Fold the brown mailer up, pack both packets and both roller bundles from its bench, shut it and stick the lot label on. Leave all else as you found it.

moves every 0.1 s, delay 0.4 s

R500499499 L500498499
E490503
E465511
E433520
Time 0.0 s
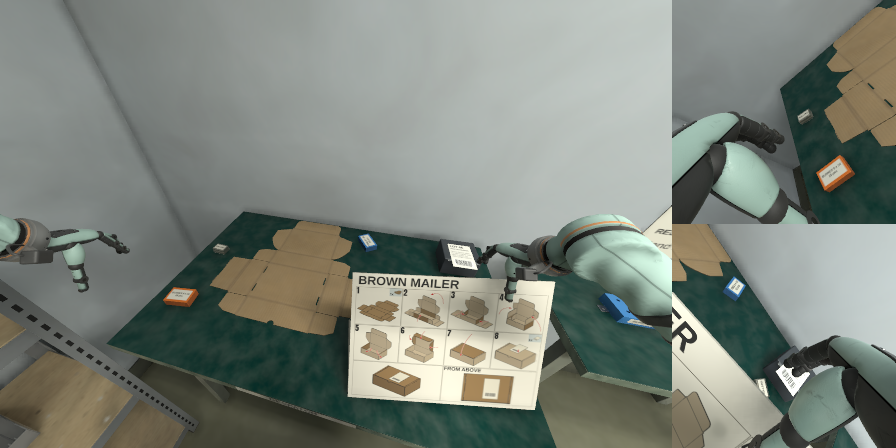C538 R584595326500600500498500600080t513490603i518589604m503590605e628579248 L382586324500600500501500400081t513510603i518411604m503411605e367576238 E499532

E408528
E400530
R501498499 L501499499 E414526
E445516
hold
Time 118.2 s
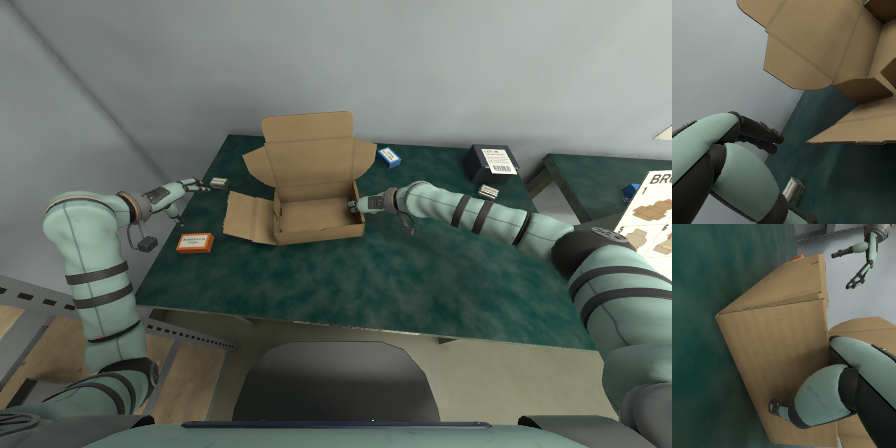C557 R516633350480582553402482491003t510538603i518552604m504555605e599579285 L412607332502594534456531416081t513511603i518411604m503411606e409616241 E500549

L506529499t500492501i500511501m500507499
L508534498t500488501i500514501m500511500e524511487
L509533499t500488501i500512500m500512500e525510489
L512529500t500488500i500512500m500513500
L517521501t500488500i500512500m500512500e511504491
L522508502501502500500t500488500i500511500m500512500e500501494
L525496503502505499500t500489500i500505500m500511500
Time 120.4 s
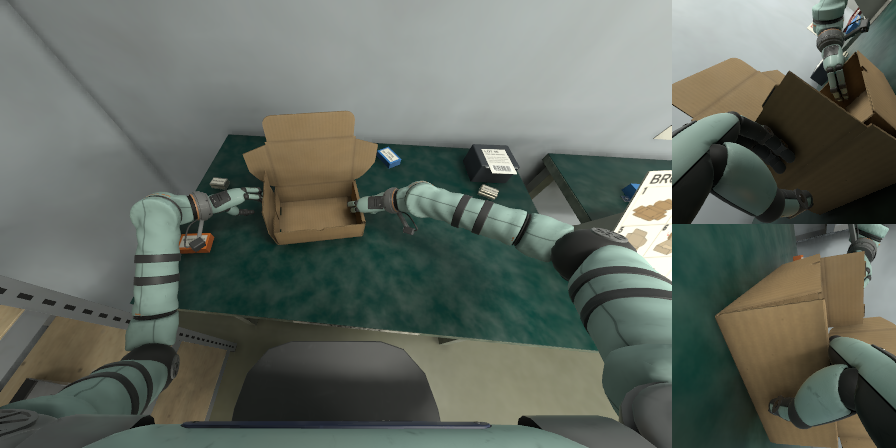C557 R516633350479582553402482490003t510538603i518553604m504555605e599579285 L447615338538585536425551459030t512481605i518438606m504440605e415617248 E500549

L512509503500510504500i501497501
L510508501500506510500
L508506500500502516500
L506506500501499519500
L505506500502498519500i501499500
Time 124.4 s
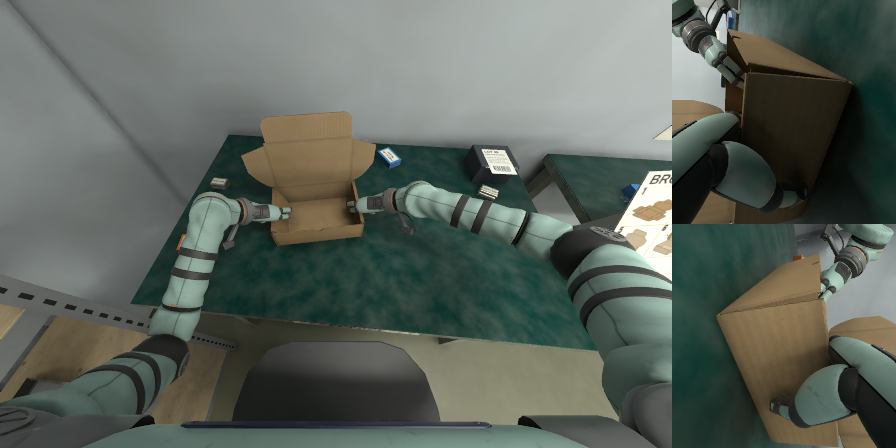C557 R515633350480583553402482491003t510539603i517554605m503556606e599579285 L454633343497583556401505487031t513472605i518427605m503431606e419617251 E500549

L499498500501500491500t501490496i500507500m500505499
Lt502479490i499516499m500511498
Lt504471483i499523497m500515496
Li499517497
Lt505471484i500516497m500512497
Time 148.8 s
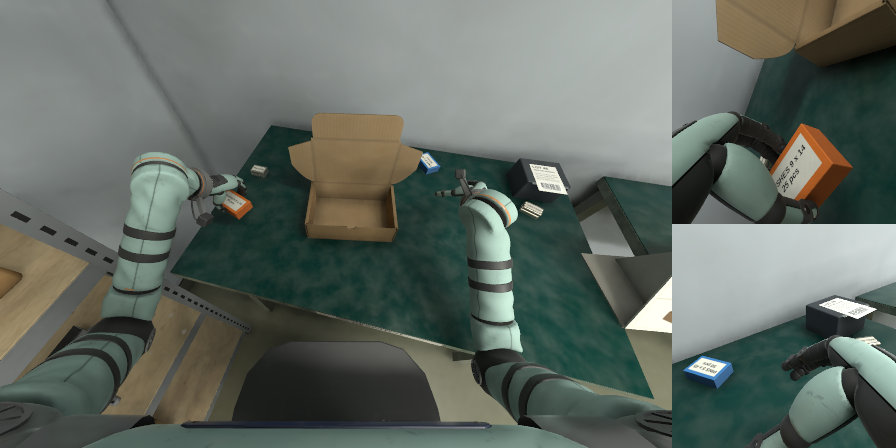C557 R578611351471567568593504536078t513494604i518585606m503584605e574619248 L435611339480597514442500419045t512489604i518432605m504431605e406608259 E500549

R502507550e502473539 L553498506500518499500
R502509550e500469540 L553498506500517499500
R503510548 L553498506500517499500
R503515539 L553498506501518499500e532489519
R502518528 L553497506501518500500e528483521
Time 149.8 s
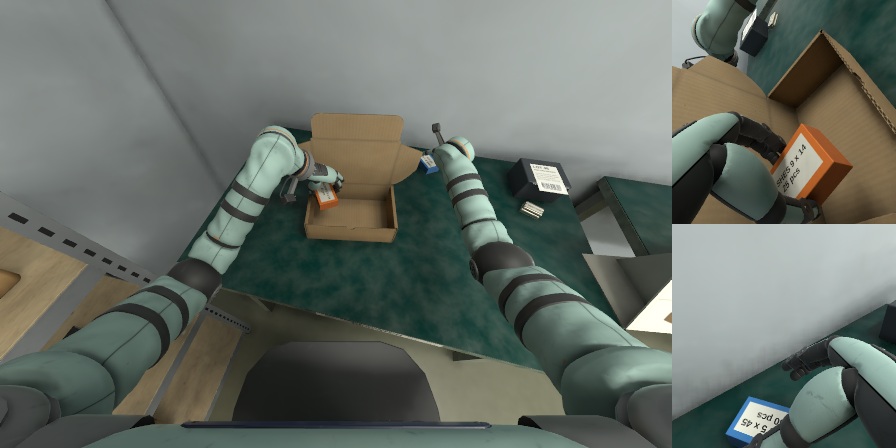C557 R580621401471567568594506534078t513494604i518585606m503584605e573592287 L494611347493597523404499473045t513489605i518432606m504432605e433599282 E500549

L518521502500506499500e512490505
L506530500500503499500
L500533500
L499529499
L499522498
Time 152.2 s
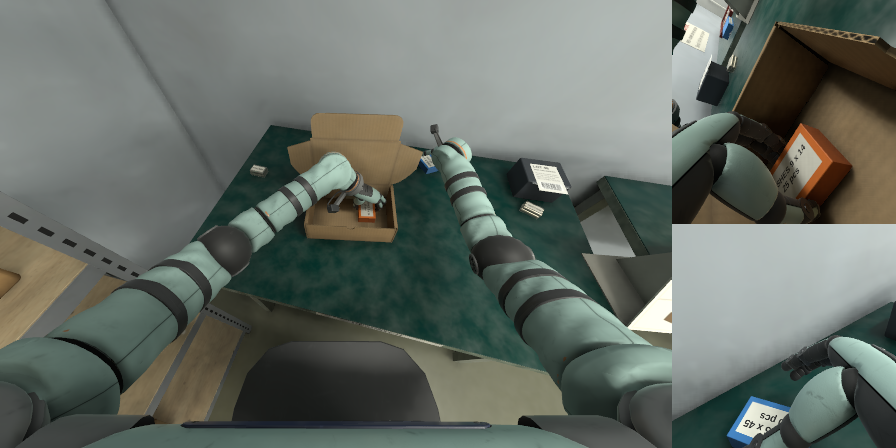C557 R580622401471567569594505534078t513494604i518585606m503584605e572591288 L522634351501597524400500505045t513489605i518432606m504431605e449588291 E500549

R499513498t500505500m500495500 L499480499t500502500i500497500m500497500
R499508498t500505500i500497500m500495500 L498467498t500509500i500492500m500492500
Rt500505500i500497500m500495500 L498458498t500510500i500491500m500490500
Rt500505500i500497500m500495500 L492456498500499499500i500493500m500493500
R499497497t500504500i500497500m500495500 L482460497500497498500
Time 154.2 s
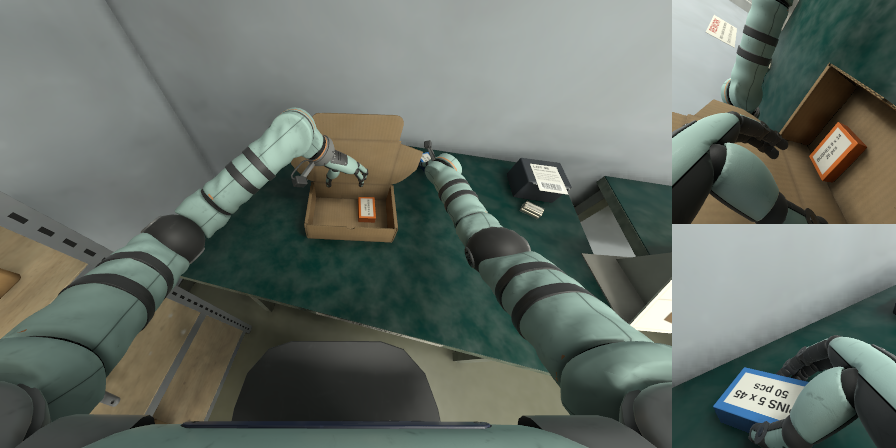C557 R581635402471567569594505534045t513512604i518569605m503570605e570588291 L504606350503597523400504495070t513502605i518420606m503420605e428584293 E500549

Le528523488
Le533523486
Le536519485
Le538514485
Le529508489
L499499498
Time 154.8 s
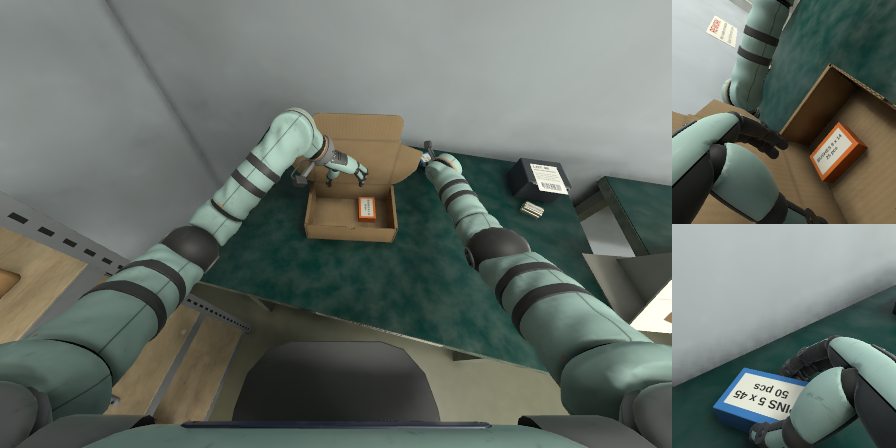C557 R581634402471567569594505534045t513512604i518569605m503569605e570589291 L504606350503597523400505496070t513502605i518420606m503420605e439592289 E500549

hold
hold
R499485496 L478490498501496499500t499498500i500501500m500503500e477500503
R499473493500499500500 L457482496500493498500t499495500i500504500m500504500e452500504
R498468481500496499500 L449480494499492496500e451500501
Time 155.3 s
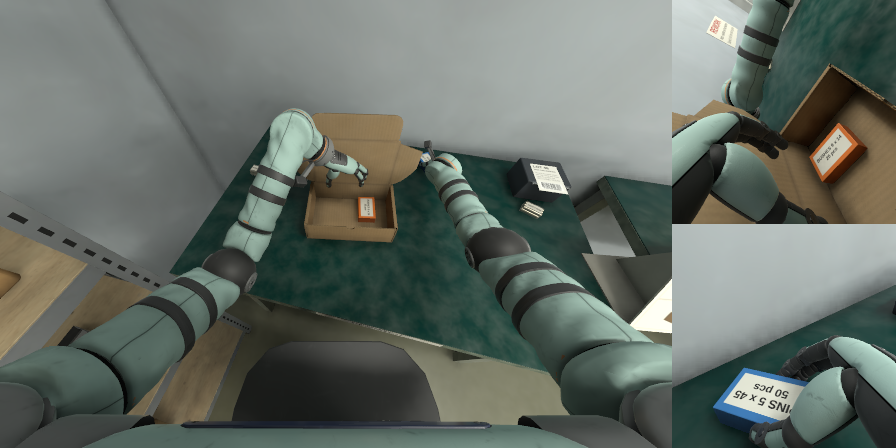C557 R581635402471567569594505534045t513512604i518569605m503569605e569588291 L504606350503597523400505495070t513502605i518420606m503420605e449597284 E500549

R498467468500493498500 L449480494499492496500t500496500i500502500e461500496
R499468459500490499500 L449479494500492497500t500499500e466499494
R498471454500488499500e524523463 L450479495500492497500t500496500i500502500m500502500e467498494
R498473452500487498500e525519464 L450481495499492497500t500501500i500501500m500501500e467497494
R497474452500488498500e522514466 L451483496499491497500t500501500e469496493
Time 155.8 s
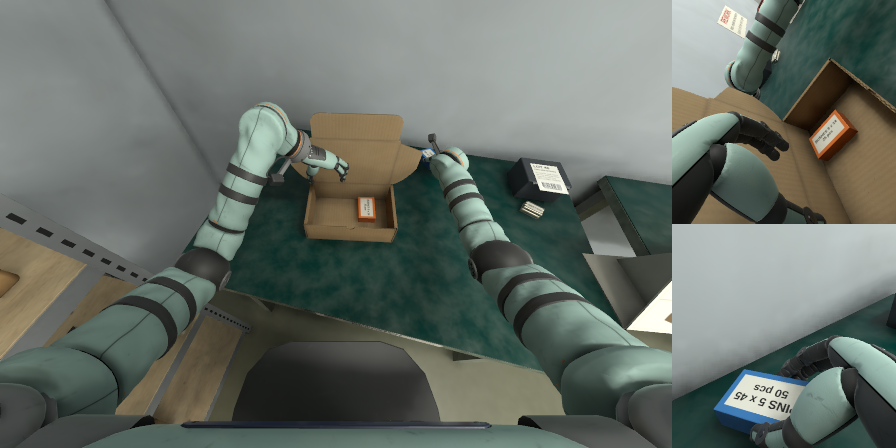C558 R580626398470568567593505536045t512512604i518569605m503570605e573595284 L490600348504597524401507487063t512498605i518423606m504423605e434597284 E500549

R497478452500491499500e518512466 L461494499499487499500m500499500e480500491
R497485450500494499500t503517498i499490499e513513465 L474506502500484502500
R496492449500496500500e508514462 L480511504500483504500
R493496451500497500500e504513463 L481512504500482505500
R482498463500494500500e500508473 L480511504500482505500
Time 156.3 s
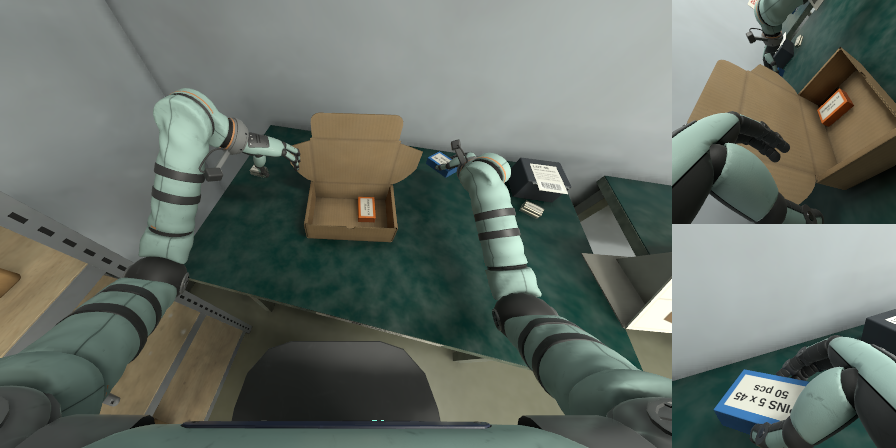C557 R579612374460569560584502554045t512512604i518569605m503570605e585608265 L463591346506597524405513472060t512497605i518424606m504425605e416597280 E500549

R468499478499490499500e498505487 L480512504500482504500
R456499491499486498500 L479512505501482504500
R450499500499483497500 L479513505500482504500
R447498503499482497500 L480512505500482504500
R447497503499483498500 L481512504500482504500
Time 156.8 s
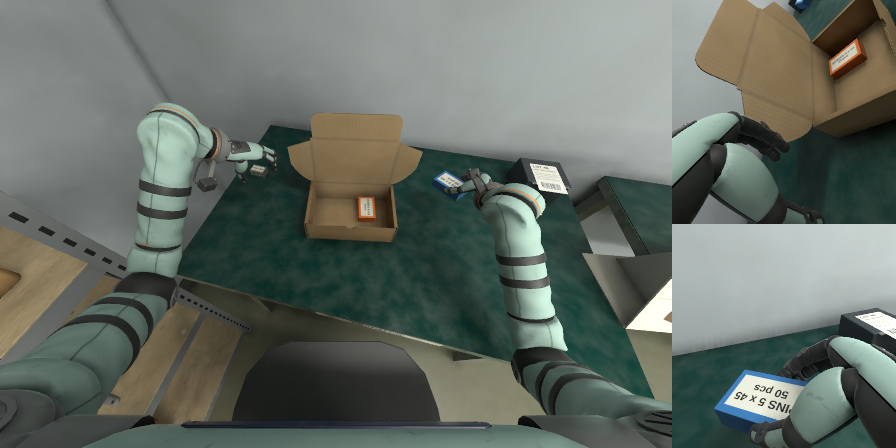C557 R575608349455570556578500562045t513512605i517569605m503569605e589615246 L450596349493597523419508443061t512497605i518424606m504424605e413601275 E500549

R447497502500483498500 L480511504501482504500
R447497502500482498500e492494522 L480511504501482504500
R447497502500482498500e491492525 L482510507500484504500
R447497503499482497500 L485509513500486504500
R447498503499482497500 L490506526500490503500
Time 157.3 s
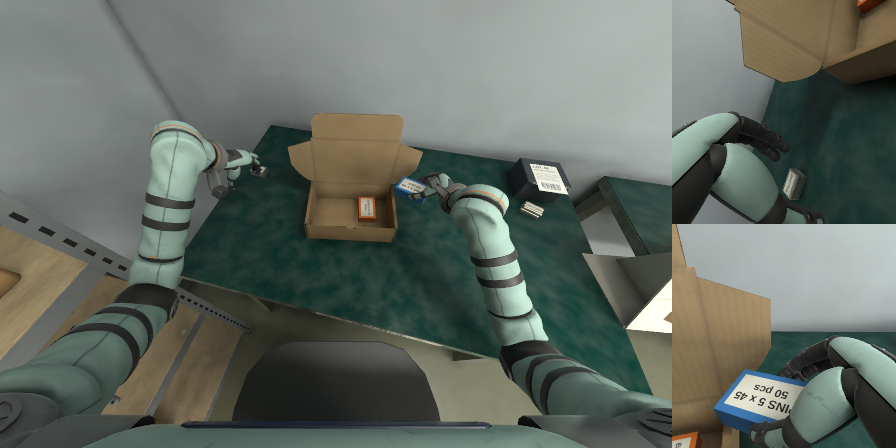C557 R548609347445573540557498582045t513512605i517569605m503569605e585615251 L439604352478596518443502418061t512497605i518424606m504424605e413604271 E500549

R447498503500483498500 L496503537501494501500
R451500503500484498500 L500501545
R458504502500486498500 L503502549
R472514501500491499500 L503507550
R487525500500495500500 L504514547
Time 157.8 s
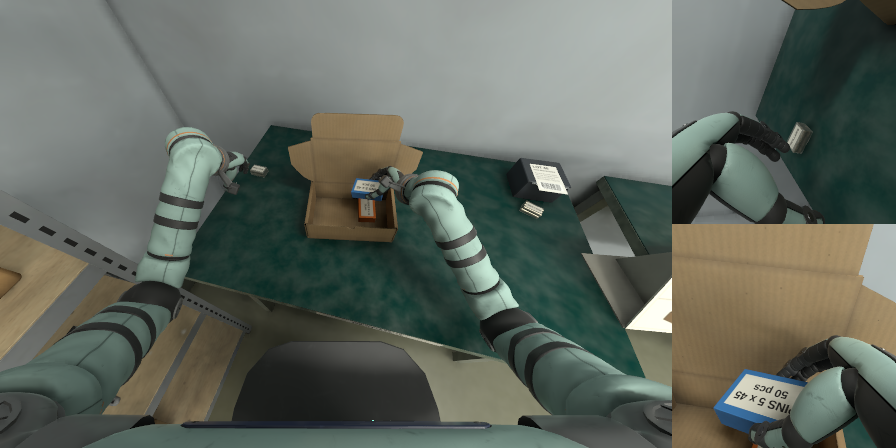C557 R519609348439577519526497596045t513512605i517569605m503569605e578611264 L430610360468594510467499406061t512497605i518424606m504424605e415603273 E500549

R496532499t500517497 L504520536
R500534499 L503523525
R501528498 L501515512
R501521498
R500515499
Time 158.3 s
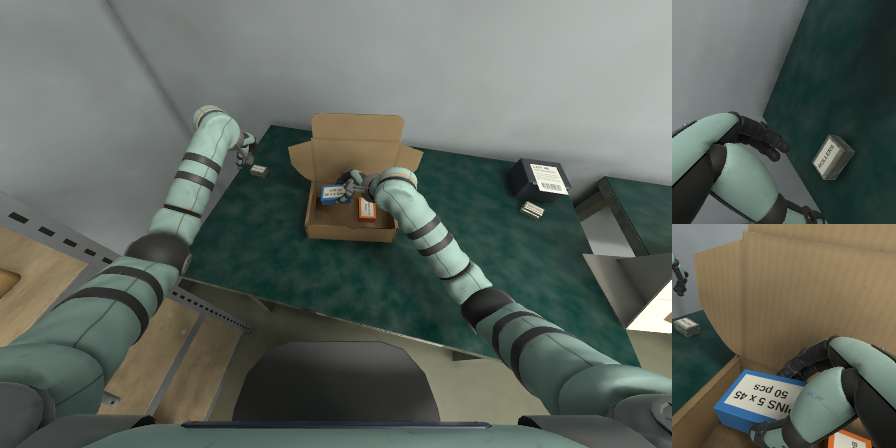C557 R500616349439579506505497600045t513512605i517569605m503569606e571609269 L430616386468594509470499405061t512497605i518424606m504424605e422588289 E500549

R500511499 L501498498500500500500
R501505499
hold
L500498498
hold
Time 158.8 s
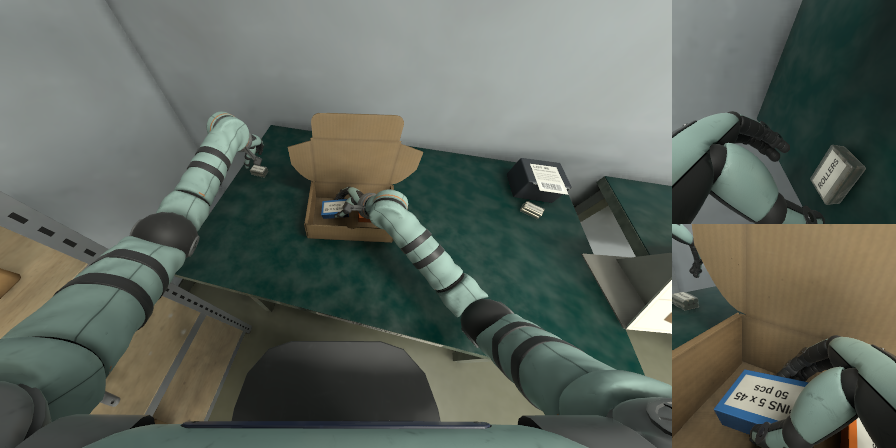C557 R500631349439579506505496600045t512512605i517569605m503569606e570612265 L431623393468594510469500405061t512497605i518424606m504424605e426582294 E500549

hold
hold
R501499500 L501497498
hold
hold
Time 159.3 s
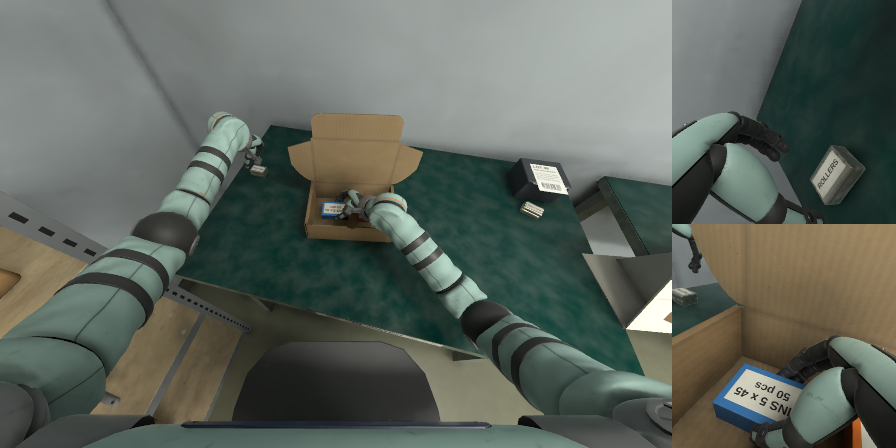C557 R500633349439579506505497600045t512512605i517569605m503569606e570612264 L431623393468594510469500405061t512497605i518424606m504424605e426582294 E500549

hold
R500499500t501509499i500495500m500497499 L501508499t500496500i500504500m500505500
Rt499500500i500499500m500499500 L501518500500499500500
Rt500499500i500501500m500501500 L501520500t500496500m500505500
R500497499t500499500i500502500m500502500 L501518499500499501500t500496500i500504500m500505500
R500487499t500498500i500502500m500503500 L500514499t500496500i500504500m500505500
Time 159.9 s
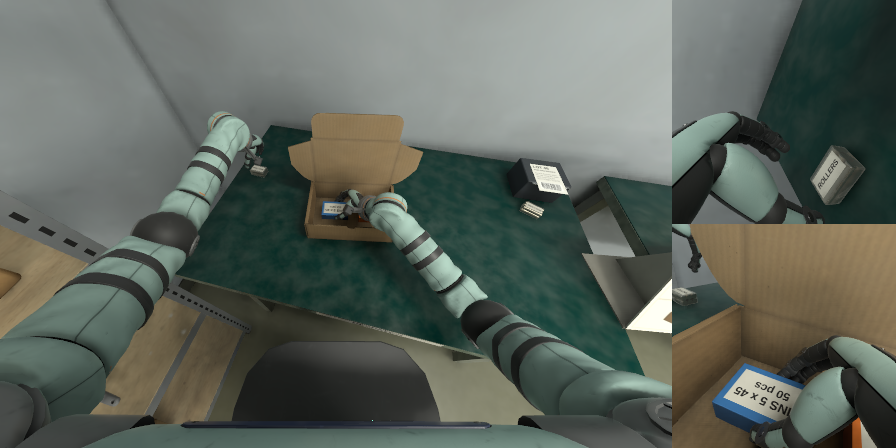C557 R500633349439579506505497600045t512512605i517569605m503569606e570612265 L431622393468594510469500405061t512497605i518424606m504424605e426582294 E500549

R500474498t500498500i500503500m500503500 L500510498t500496500i500504500m500505500
R501464499t500491500i500508500m500508500 L500505497t500496500i500504500m500505500
R501458499t500489500i500509500m500509500e504490515 Lt500496500i500505500m500505500
R505461498501497498500t500491500e509488516 Lt500496500i500505500m500505500
R511467498503494496500i501503500 Lt500496500i500505500m500505500
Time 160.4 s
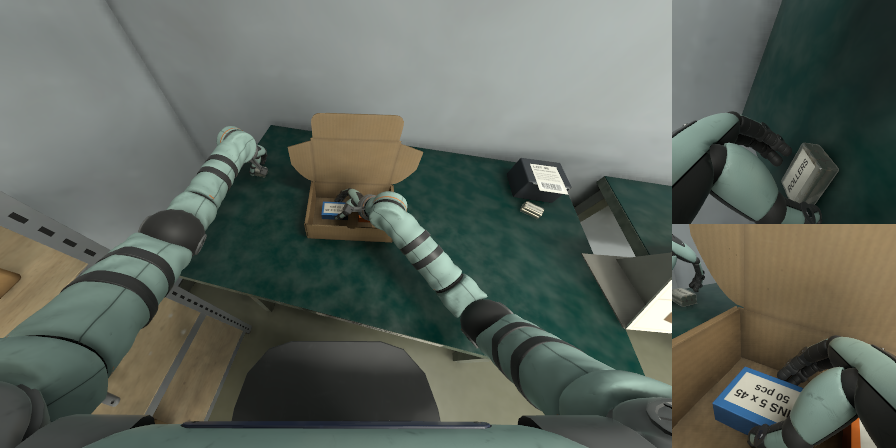C557 R500630349439579506505497600050t512509605i517571605m503572606e570612266 L431634394467594509471499404048t513491605i518431606m504432605e430581295 E500549

R517477497505490494500 Lt500496500i500506500m500499500
R520485496506488493500 Lt500496500i500506500m500499500
R514492497504492495500 Lt500495500i500506500
Lt500495500i500500499
R500498499 Lt500496499i500504499m500501500
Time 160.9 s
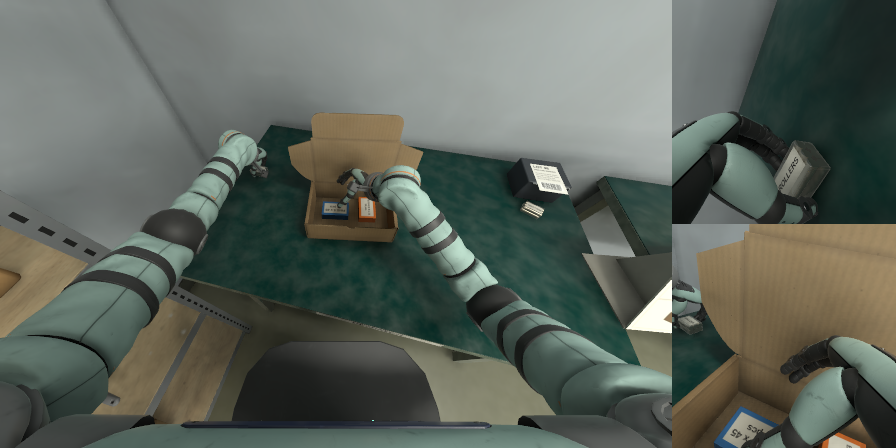C557 R503612349441581505501494600070t512498605i517580606m503581606e574607271 L431635393467594509471499404037t513487605i518437606m504438605e430581295 E500549

Lt501490498i500508498m500503499
R501498499501499500500 L500496498t501485496i499513497m500505499
R510494498503495496500 L501485498t501485496m500505499
R520490496506490493500 L501474496500501499500t502484496i499514497m500505499
R524488495507487491500 L500468487500506499500
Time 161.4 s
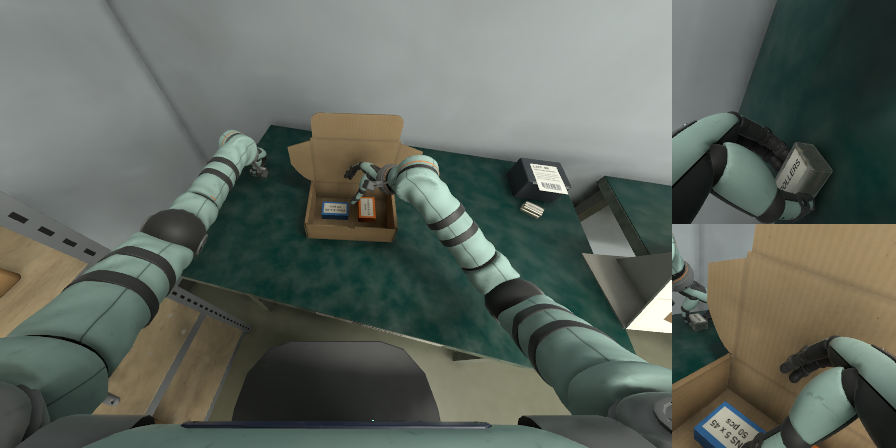C557 R508609348447585503488489599071t512498605i518581606m503581606e581604273 L431635393467594509471499404032t513483605i518440605m504437605e430581295 E500549

R524488494507487491500 L499465478500511499500
R523488495507487491500 L498465472499515499500
R523488495507486491500 L497467468499517500500
R523488495507486491500 L497471464499515500500
R523489496507487491500 L497477460498512499500
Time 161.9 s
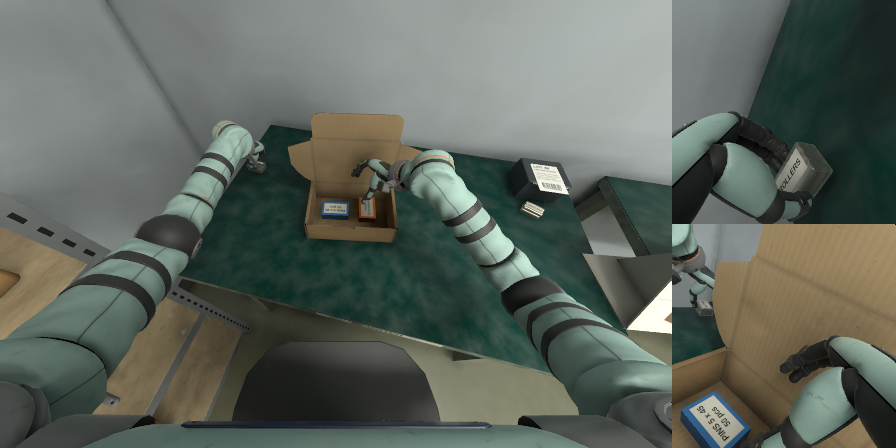C557 R517605347456590504472482594071t512498605i518581606m503581606e591598273 L431625390468594511465500406028t513482604i518441606m504440605e422587290 E500549

R524489496506487491500 L497486455498507499500
R524488495506487491500 L499494452499503500500
R523488495507487491500 L505497455499504500500
R523489495507487491500 L513498461499507499500
R524489495507487491500e511490496 L526499472498511499500
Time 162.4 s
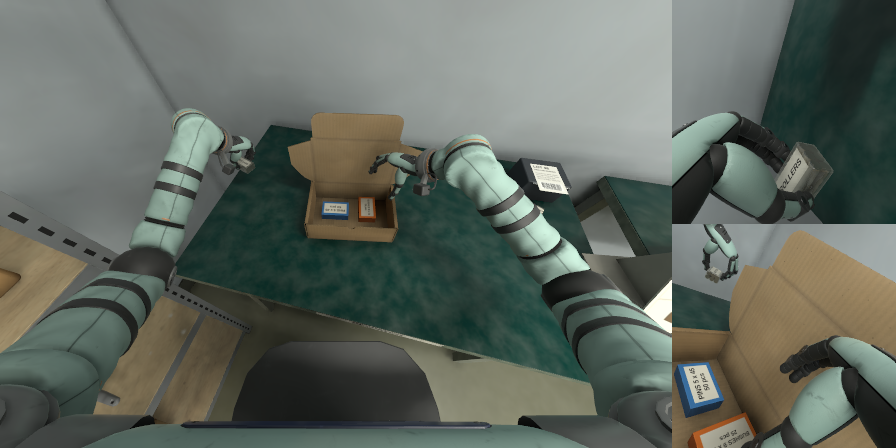C557 R530600345470595507446477581071t512498605i518581606m503581606e603590272 L430610371473595518442499418028t513482604i518442606m504440605e410596278 E500549

R524489495507487491500 L537499482498515499500
R524490495507487491500 L542499487498517499500
R524490495507487491500 L544499487498518499500
R523489495506487491500 L544498486498518498500
R525490495506488491500 L542498486498518498500
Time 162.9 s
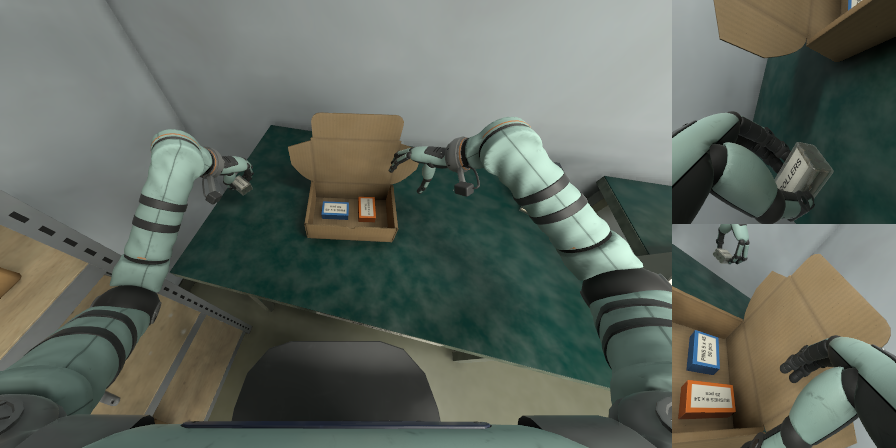C557 R543594343484598514424479561071t512498605i518581606m503581606e611583270 L438610352476595520431498427028t513482604i518442606m504440605e408602269 E500549

R534498496505495493500 L542498487499518499500e518500509
R544508498504502494500 L543498487499518499500e520500510
R549512498503505495500 L543497487498518498500e519499511
R549512499503506495500 L542498487498518499500e519498512
R548512499503506495500 L541498487499518499500e521497511
